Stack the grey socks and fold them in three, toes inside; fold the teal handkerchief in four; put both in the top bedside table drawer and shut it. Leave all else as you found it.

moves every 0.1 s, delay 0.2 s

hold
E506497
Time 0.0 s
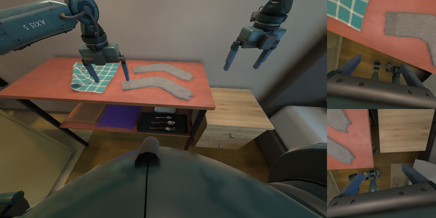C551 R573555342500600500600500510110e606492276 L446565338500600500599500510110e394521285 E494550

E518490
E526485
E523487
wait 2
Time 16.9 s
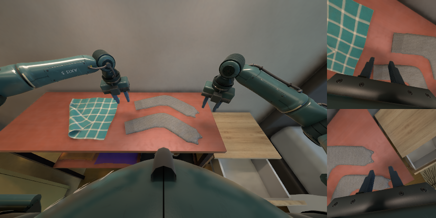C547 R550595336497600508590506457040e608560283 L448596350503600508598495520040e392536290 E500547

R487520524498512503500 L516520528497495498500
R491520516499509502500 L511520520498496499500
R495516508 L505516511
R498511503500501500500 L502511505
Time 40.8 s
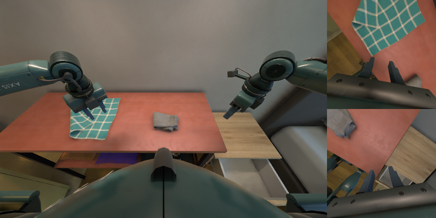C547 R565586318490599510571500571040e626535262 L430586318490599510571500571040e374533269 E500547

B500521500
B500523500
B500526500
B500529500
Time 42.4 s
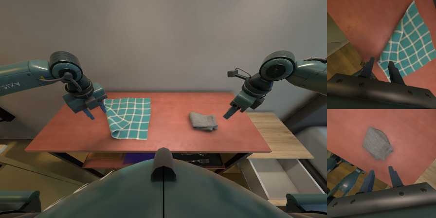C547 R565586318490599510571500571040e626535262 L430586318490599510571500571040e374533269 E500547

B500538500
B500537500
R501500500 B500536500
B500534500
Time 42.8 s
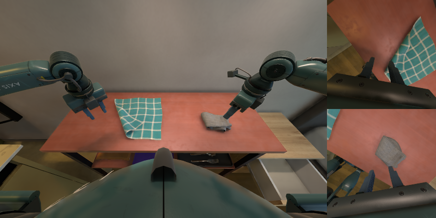C547 R565586318490599510571500571040e626535262 L430586318490599510571500571040e374533269 E500547

B500532500
B500530500
B500528500
B500525500
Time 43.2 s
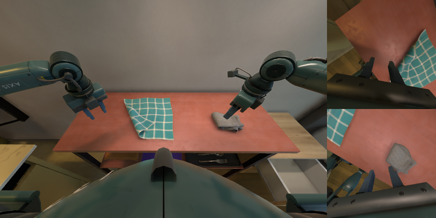C547 R565586318490599510571500571040e626535262 L430586318490599510571500571040e374533269 E500547

B500522500
B500519500
B500517500
B500514500
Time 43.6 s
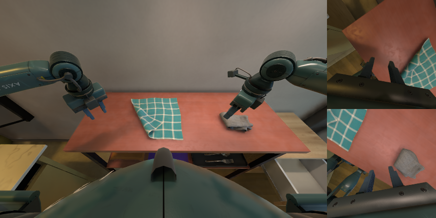C547 R565586318490599510571500571040e625535262 L430586318490599510571500571040e373533269 E500547

B499510500
B499507500
hold
hold
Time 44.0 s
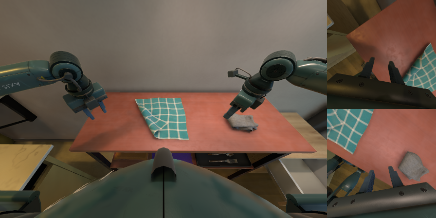C547 R565586318490599510571500571040e626535262 L430586318490599510571500571040e374533269 E500547

hold
hold
hold
R499500501 L500500501
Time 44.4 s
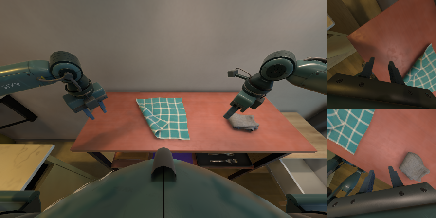C547 R565586318490599510571500571040e626535262 L430586318490599510571500571040e374533269 E500547

R496502506500498500500 L503502505500498500500
R492504512500495499500 L506504512500495499500
R485507523501491498500 L510507522501490498500
R478510533501488497500 L514509531501486497500
R473512540501485496500 L518511538501483496500
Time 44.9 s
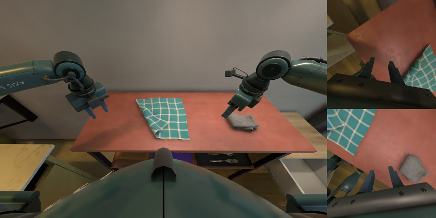C547 R563586321490599509569500573040e625535265 L431587320490599510568499573040e375533272 E500547

R471512543502484496500 L519513541502482496500
R471513544502483497500 L520513542502481496500
R471513544502483497500e462503536 L520512541502481497500
R470513545502483496500e457502535 L520512542502481497500
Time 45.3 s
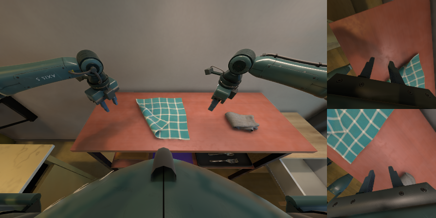C547 R552591336493599509552496585040e613537282 L438591335493599509549495587040e384535283 E500547

R470512545502484496500e454502532 L519512542502482496500
R470513545502484497500 L519512543502482496500
R471513545502483497500 L520512543502481496500
R472513544502483496500 L519513541502481497500
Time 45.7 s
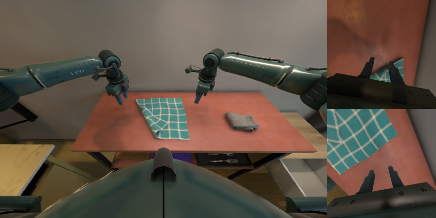C547 R541596353496599509532493594040e595538297 L445596351494599509527493596040e397538294 E500547

R472513542503484496500 L518514539503483497500
R477516534502487497500 L514516532502486497500
R484518525502491498500 L511516524502490498500
R491514515502495499500 L506514514501494499500
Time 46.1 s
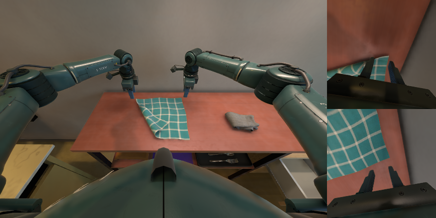C547 R527602373499599511506489599040e572542306 L454602370497599510496489599040e414542303 E500547

R496510507 L502511506
R500505502 L500505501
L500502500501500500500
L500500500
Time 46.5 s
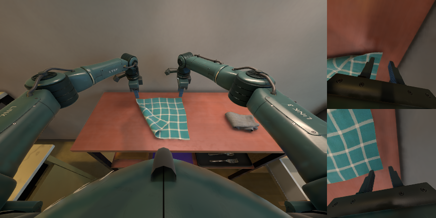C547 R523608380500599512496488599040e558545307 L458607377498599511486489598040e423545305 E500547

hold
R500501500 L500501500
R501507499499500500500 L499506499498499500500
R502514498 L498513497497498499500
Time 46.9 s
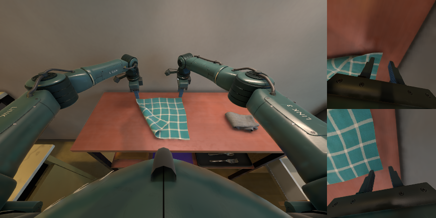C547 R523609380500599512496488599040e558546307 L458608377498599512486488598040e423546305 E500547

R502520497498499500500 L498520496496498499500
R503522497498499500500 L498522496496498499500
R501519497 L499519497497499500500
R501513499 L499513499
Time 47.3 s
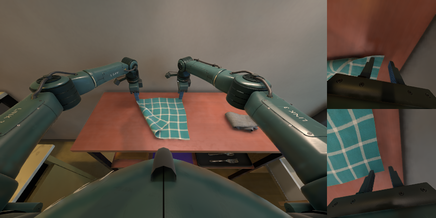C547 R523613380500599511496489599040e557548307 L457612376499600509484491598040e424548305 E500547

R500506500 L500507500
R500504499499500500500 L500504499499500500500
R500505495497500500500 L500505497498500500500
R500505491495500500500 L500505495497500499500
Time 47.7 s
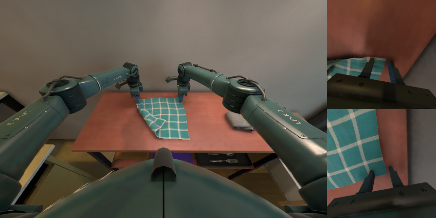C547 R524619379499600510496490599040e555551307 L457618376499600506483494598040e427551305 E500547

R500505488493500500500 L500505492496500499500
R500505486493500500500 L500505492495500499500
R500505488494500500500 L500505493495500500500
R501505491495500499500 L500505494497500500500
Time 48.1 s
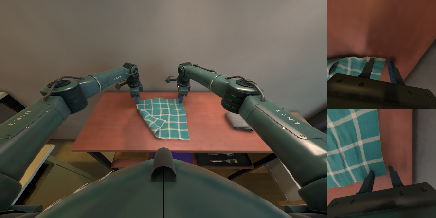C547 R524620376499600503496496600040e554552307 L457619374500600502483498598040e427551305 E500547

R500504494 L500504496498500500500
L499504498
hold
R500504498498500500500
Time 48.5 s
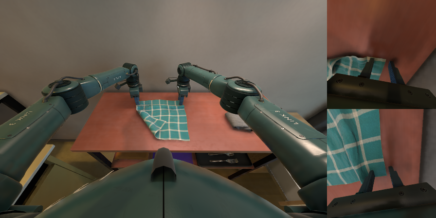C547 R524620373500600498496502600040e554552307 L457619372501600498483502598040e428551305 E500547

hold
hold
R500504497499500500496 L499504497499500500496
R500504496499500500486 L500504496499500500486
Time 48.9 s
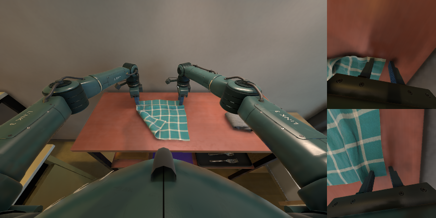C547 R524620373500600497496503600040e554552307 L457619372501600497483503598040e428551305 E500547

R500504494 L500504495
R500504495499500500490e507498500 L500504496499500500490
R500504495 L500504495
R501504496500500500491 L500504496500499500491
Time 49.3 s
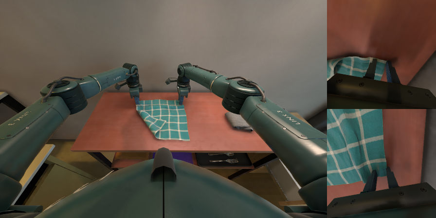C547 R524620372500600497496503600026e556552307 L457619371501600497483503598026e427552305 E500547

R501504494 L500504495
R501504495 L500504496
R501504496499501500495 L500504495500500500495
R500504496 L501504495
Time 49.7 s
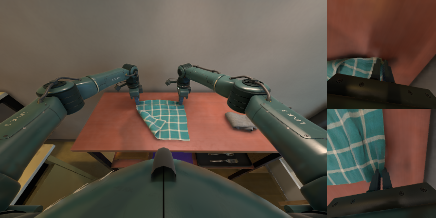C547 R524620370500600497496503600007e560551307 L457619370501600497482503598008e425552305 E500547

R500504496499500500500 L500504497
R501502497 L500502498
R501491496500500500500 L500492496500500500500
R500480495502500500500 L500480494501500501500
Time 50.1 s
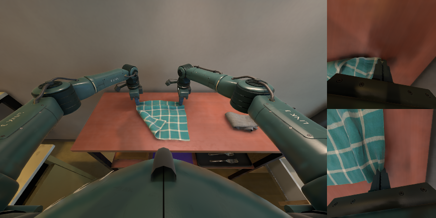C547 R524620368500600497496503600002e562551306 L458619368501600497482503598002e422551304 E500547

R500472494503500500500 L501472494502500501500
R501475494502500500500 L501475495502500500500
R501486497 L500486498
L500495499
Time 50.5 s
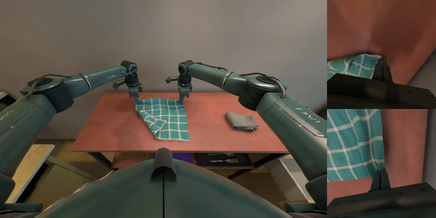C547 R524613366500600499496501600002e568548306 L458612366500600499482501598002e418548303 E500547

hold
hold
hold
hold
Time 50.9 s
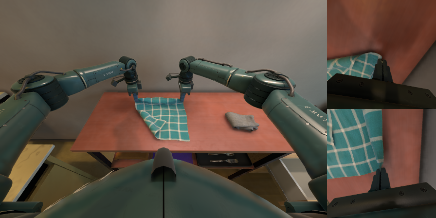C547 R524610365500600500496500600002e570546306 L458608365500600500482501598002e416546303 E500547

hold
R500494497501500500500 L500495497502501500500
R500486493503500500500 L500487494503502500500
R501474487505501500500e526484494 L500475488505503501500
R501465481507501501500e530479493 L501465482506504501500e475480491
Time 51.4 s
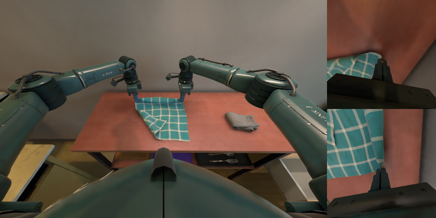C547 R524608364500600501496499600002e571545306 L458607364500600501483499599002e415546303 E500547

R502459477508501501500e531477491 L501458478508505501500e472476488
R502455476508502500500 L500455476508506500500e473477486
R502454475508502500500 L500454475508506501500e475479485
R501453475509501500500 L501453476509506501500e481478487
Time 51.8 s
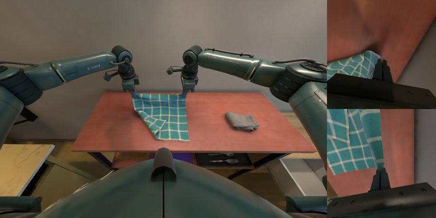C547 R525593356499599512498488599002e582537303 L458592356499599512490488599002e405538299 E500547

R501456473508501500500 L501455474509506501500
R501457470508501500500 L501456471508505500500
R500460467508501500500 L500461467507503500500
R500463463508500500500 L501464464507501500500
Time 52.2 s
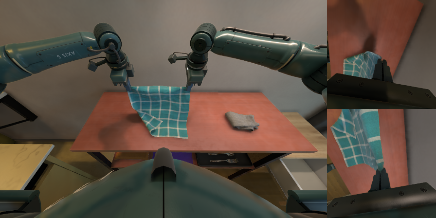C547 R525575347500597523499477597002e592528298 L458574347500597524498476597002e396529293 E500547

R500466461507500500500 L501466461507500500500
R500467460507500500500e510479488 L500467460507500500500
R500468459506500500500 L500467459507500500500
R499469458506500500500 L500468458506500500500
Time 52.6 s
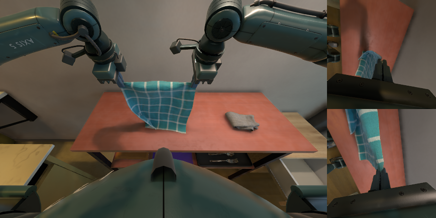C547 R526559331499594534500466594002e598520293 L458559332500594534500466594002e389522286 E500547

R499472460506500500500 L501472459506500500500
R500476463505500499500 L500476463505500500500
R500483472503500499500 L500483472503500500500
R499489482502500500500 L501490482502500500500
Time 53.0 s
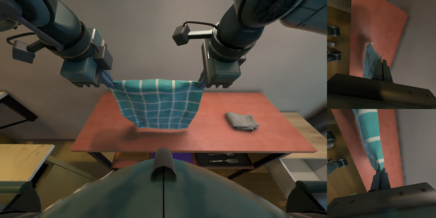C547 R526546312499589545500455589002e600512288 L458545312500589545500455589002e386516281 E500547

R499495492 L501496492
hold
hold
hold
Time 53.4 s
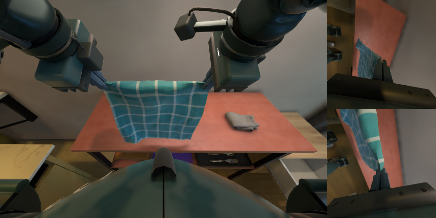C547 R526542305500588547500453588002e600507287 L458541305500588548500452588002e386512279 E500547

hold
hold
hold
hold
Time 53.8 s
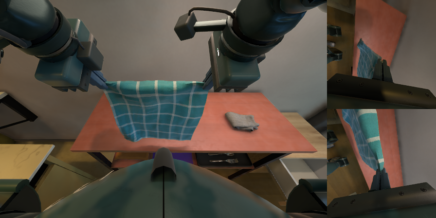C547 R526542305500588547500453588002e600507287 L458541305500588548500452588002e386512279 E500547

hold
hold
hold
hold
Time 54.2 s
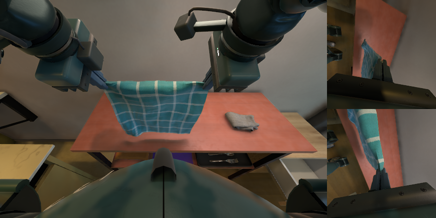C547 R526542305500588547500453588002e600507287 L458541305500588548500452588002e386512279 E500547

hold
hold
hold
hold
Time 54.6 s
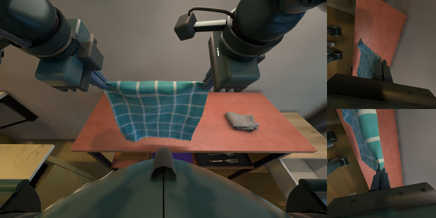C547 R526542305500588547500453588002e600507287 L458541305500588548500452588002e386512279 E500547

hold
hold
hold
R500504504 L500504504e499500499
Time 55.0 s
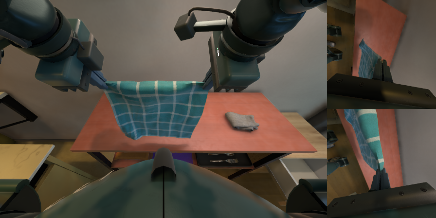C547 R526542305500588547500453588002e600507287 L458541305500588548500452588002e386512279 E500547

R500510510 L500509510e499503500
R500519519 L499517519
R500526527e502515505 L499525526499500500500
R500531533500500499500 L499531532498500500500
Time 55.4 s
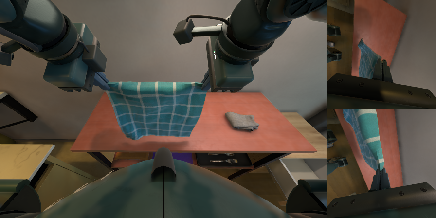C547 R526544308500588547500453588002e600509287 L458544308500588547500453588002e385513279 E500547

R500532534499500499500 L500532535498500500500
R500533535498500500500 L500533536498500500500
R500533536498500501500 L500533535498500500500
R500533536498500500500 L500534535498500500500
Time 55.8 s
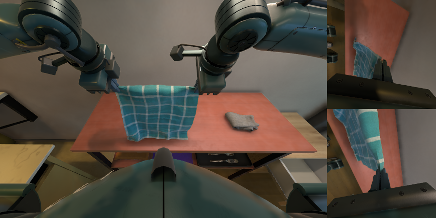C547 R526556320501589546500454589002e600516290 L458555320500589545500455589002e386520282 E500547

R500533536498500500500 L500534536498500500500
R501533536498500500500 L500534536498500500500
R501533535497499500500 L500533535498500500500
R500531534e490514508 L500531533498500500500
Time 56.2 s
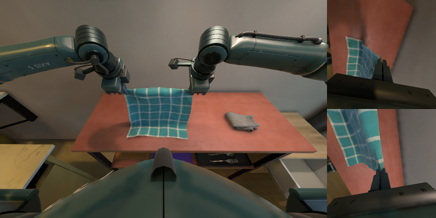C547 R526570335500591542500458591002e599525294 L458569335500591541500459591002e388528286 E500547

R500528530498500500500e490509507 L500528530498500500500
R500520522e491509506 L500520522
R500512514499500501500e494508504 L500512514
R500505506e496502502 L500505506500500500500
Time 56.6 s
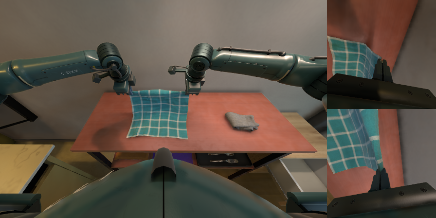C547 R526585351501593538500462593002e595531297 L458584350500593538500462593002e393534291 E500547

R500501502e499500500 L500502502e502498502
hold
hold
hold
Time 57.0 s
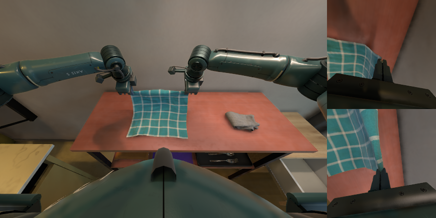C547 R526586353500593538500462593002e593533298 L458585353500593538500462593002e395535292 E500547

hold
hold
hold
R499503492501500500500 L500503493501501500500
R499508483503501500500 L499507484502501500500
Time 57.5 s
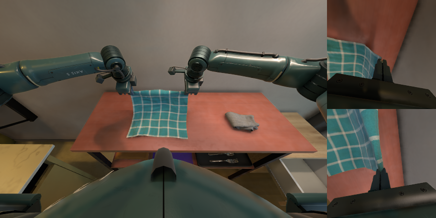C547 R526586353500593538500462593002e593533298 L458585353500593537500463593002e395534292 E500547

R498514469505501499500 L498514471504501500500
R498518459506501499500 L498518461506501500500
R497522453506501499500 L498521454507501500500
R497524452507502500500 L498524453507501499500
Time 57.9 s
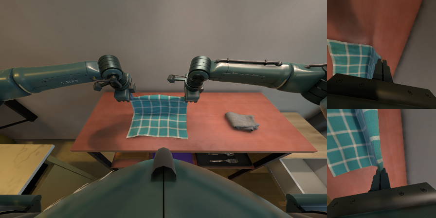C547 R525591344501591542500458591002e596534296 L458590344500591541501459591002e391536290 E500547

R498528454508501500500e502516498 L498528456508501499500
R499532457508501500500e497521500 L498532459508501500500
R499533465506500500500e493524501 L499532465506501500500
R499533472505500499510e491526502 L500532472505500500510
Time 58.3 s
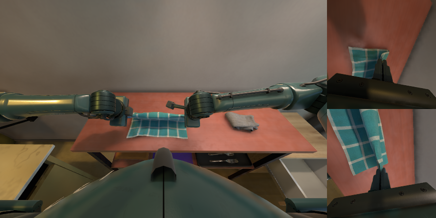C547 R524602324501585552502448585002e598541295 L457601325501585552502448585002e384543282 E500547

R499526481503500499505e494521501 L500526481503500500505
R499519488501500500511e495514500 L500519487501500500508
R500511492 L500511491
R500505493500500500519 L500505493500500500513
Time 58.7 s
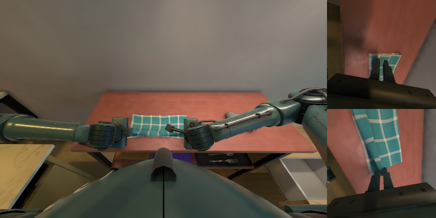C547 R524614313502582557502443582006e595551295 L456613315502582557502443582006e382551279 E500547

R500502492498500500500 L500501493499500500500
R500501491496500500500 L499500491496500500500
R499500487491500500500 L499500487491500500500
R499498484486500501504 L499498484486500501504
